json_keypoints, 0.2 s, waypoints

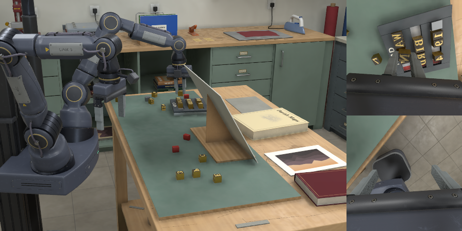R 341 -349 1094, -1 0 -100, -35 -94 0, 110. L 502 383 954, 6 -1 -100, 99 -14 6, 23. Base. Camera 636 -1588 1587, -8 93 -36, 100 9 0
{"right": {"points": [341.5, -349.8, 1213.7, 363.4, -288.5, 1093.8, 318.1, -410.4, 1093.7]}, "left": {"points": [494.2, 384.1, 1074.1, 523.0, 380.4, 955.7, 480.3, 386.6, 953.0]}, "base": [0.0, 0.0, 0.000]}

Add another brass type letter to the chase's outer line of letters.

{"right": {"points": [341.4, -349.7, 1213.8, 363.0, -288.1, 1094.0, 318.8, -410.3, 1093.7]}, "left": {"points": [497.9, 323.8, 1063.6, 517.8, 327.9, 944.9, 498.1, 324.1, 943.1]}, "base": [-0.4, 0.6, 0.001]}
